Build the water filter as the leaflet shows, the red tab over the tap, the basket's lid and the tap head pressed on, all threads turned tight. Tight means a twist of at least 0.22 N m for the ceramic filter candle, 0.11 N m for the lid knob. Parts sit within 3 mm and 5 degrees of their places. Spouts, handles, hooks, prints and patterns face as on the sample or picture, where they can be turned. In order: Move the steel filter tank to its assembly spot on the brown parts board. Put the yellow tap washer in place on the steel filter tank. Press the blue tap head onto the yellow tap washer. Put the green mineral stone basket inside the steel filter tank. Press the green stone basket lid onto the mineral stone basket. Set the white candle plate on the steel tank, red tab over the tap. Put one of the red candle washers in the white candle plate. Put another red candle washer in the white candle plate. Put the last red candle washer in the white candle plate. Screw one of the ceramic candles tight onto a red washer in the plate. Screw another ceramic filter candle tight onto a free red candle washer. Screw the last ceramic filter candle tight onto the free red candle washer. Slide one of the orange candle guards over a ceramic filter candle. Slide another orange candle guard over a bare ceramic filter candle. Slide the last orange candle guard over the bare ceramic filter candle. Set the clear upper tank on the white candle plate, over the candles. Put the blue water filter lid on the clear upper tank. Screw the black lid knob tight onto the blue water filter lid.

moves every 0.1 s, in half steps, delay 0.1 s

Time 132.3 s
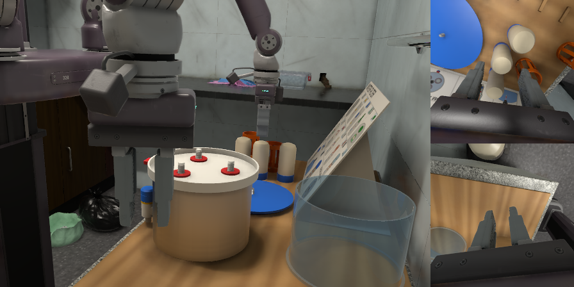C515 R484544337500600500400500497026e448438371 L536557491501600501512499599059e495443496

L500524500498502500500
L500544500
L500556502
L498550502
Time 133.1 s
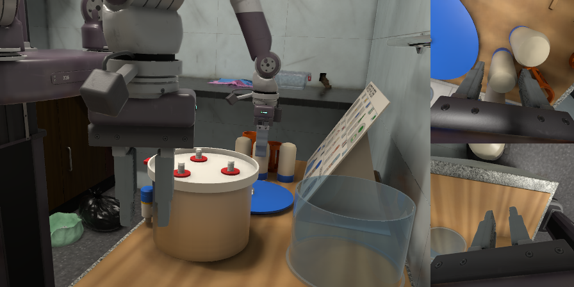C515 R484544337500600500400500497026e448438371 L536570491500600500513500599059e500454496

L498496502500500500480
hold
hold
hold
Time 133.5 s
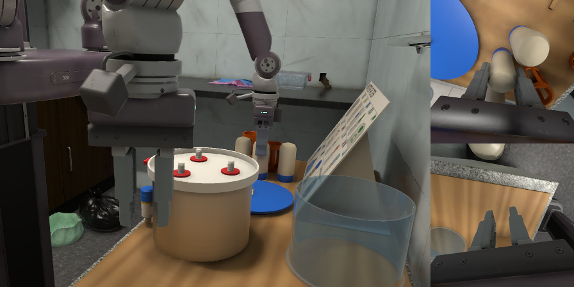C515 R484544337500600500400500497026e448438371 L536570491500600500513500599043e500453496

hold
L498498500500500500495
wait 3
Re502504500 Le508498499
R498490500 L498492500
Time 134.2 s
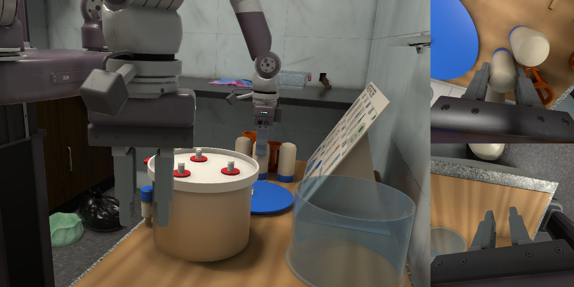C515 R484544337500600500400500497026e448438371 L536570491500600500513500599043e500453496

R498476500e502480498 L498478502e504480500
R498462502e504464498 L498462502e502466500
R498452502e504456498 L498450502e502454500
R498444502e500452500 L498442500e498448500
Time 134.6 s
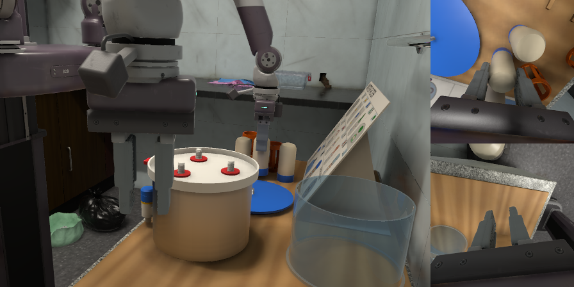C515 R484539337500600500400500497026e447434372 L536566491500600500513500599043e500449496

R498442500e500450502 L500440500e496446500
R498450500e502456500 L498450500e500454500
R498454502e502458498 L498454502e502456500
R498454502e502458498 L498454502e500456500
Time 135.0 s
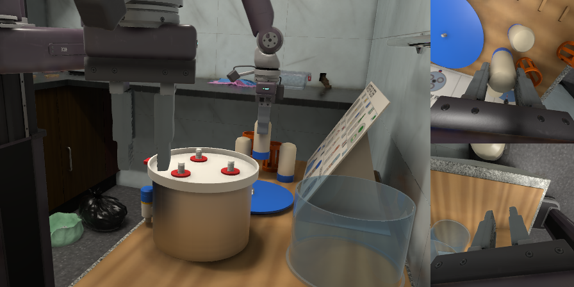C515 R484528337500600500400500497026e447423372 L536554491500600500513500599043e500438496

R498454502e502460498 L498454502e500458500
R498456502e502462498 L498454500e500458500
R498456500e502462498 L498456500e500458500
R498460500e504464498 L498460500e502462500
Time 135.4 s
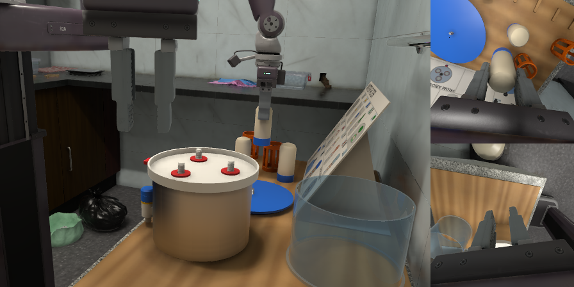C515 R485518337500600500400500497026e447413372 L536545491500600500513500599043e500428496

R498472502e506470496 L498470502e506470500
R498486502e506484496 L498484502
hold
hold
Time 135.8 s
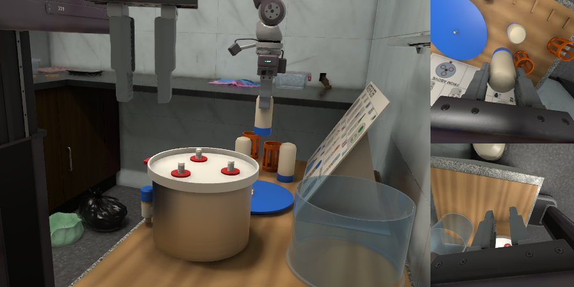C515 R485513337500600500400500497026e448407371 L536539491500600500513500599043e501422496

hold
hold
L495494490500494500500
L490490477500484500500
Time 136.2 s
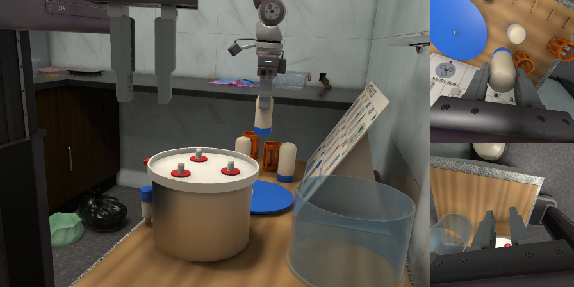C515 R485513337500600500400500497026e448407371 L536539491500600500513500599043e501422496

L485486455500472498500
L478482433500460500500
L472478416500452500500
L472474408498446500500
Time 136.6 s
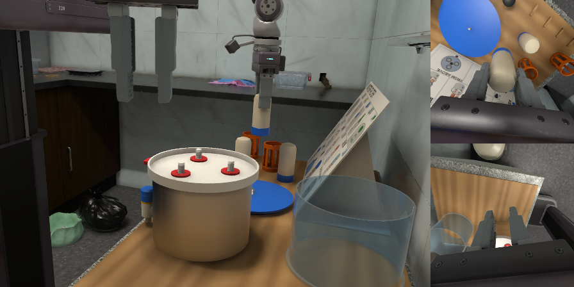C515 R485513337500600500400500497026e448407371 L532536479500600500488500599043e498419489

L470474404498442500500
L468474404498442500500
L468476404498442500500
L470476404498442500500
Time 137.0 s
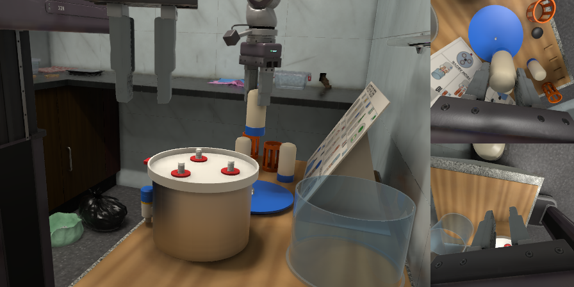C515 R484513337500600500400500497026e448407371 L526531458501600500448500586043e492416477

L472474404500442500500
L470474404500442500500
L470476404498444500500
L470476404498448500500
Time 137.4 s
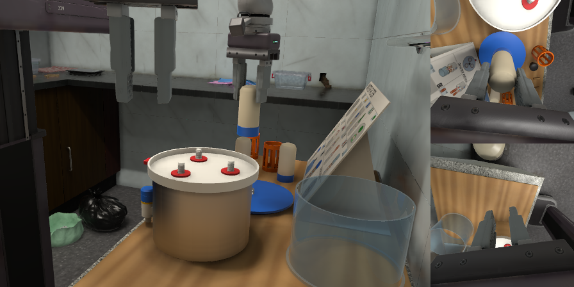C515 R484513337500600500400500497026e448407371 L520527437501600501417500556043e486415465

L470476404498454500500
L470480406498456500500
L472486412498450500500
L475492419498446498500
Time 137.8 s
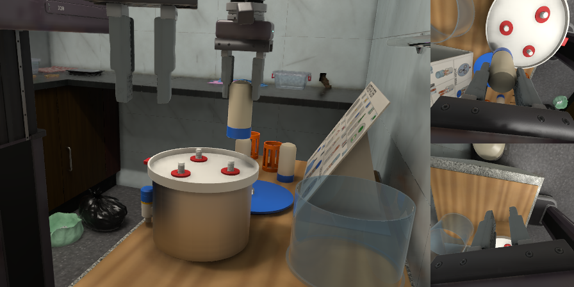C515 R484513337500600500400500497026e448407371 L514523419500600500404500528043e479417455

L482502441498442498500
L490514467498444500500
L495522488498460500500
L498522500500478500500
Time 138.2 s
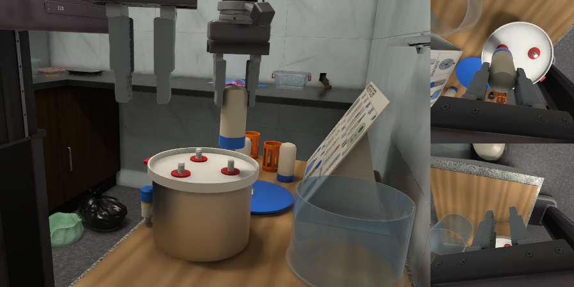C515 R484513337500600500400500497026e448407371 L511525405500600500401500483043e476423448

L498512504
hold
hold
hold
hold
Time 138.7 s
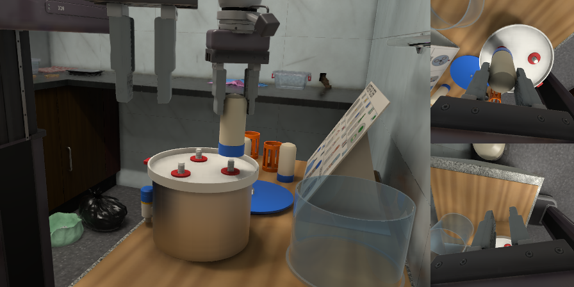C515 R484513337500600500400500497026e448407371 L511527405500600500403500477043e477425447

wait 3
L498504504498498498500
L500510504
L500512504
L500512502
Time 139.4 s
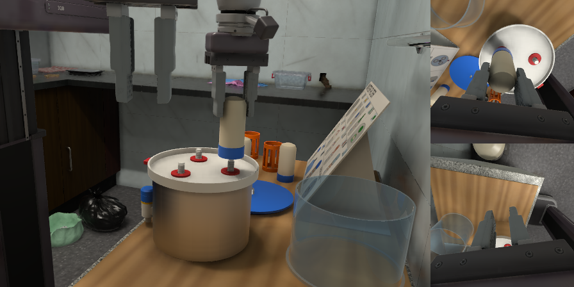C515 R484513337500600500400500497026e448407371 L510529405501600500403501476043e477426447

L498514502
L498514504
L498514504
L498514502
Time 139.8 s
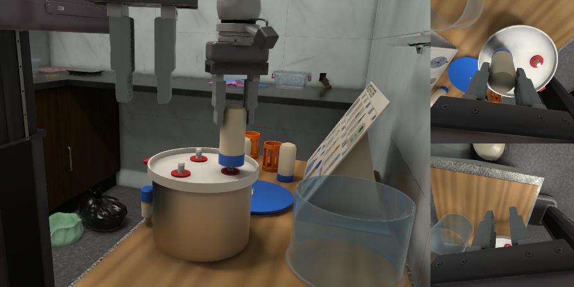C515 R484513337500600500400500497026e448407371 L511532405501600500403501476043e477429446

L498510502
hold
hold
hold
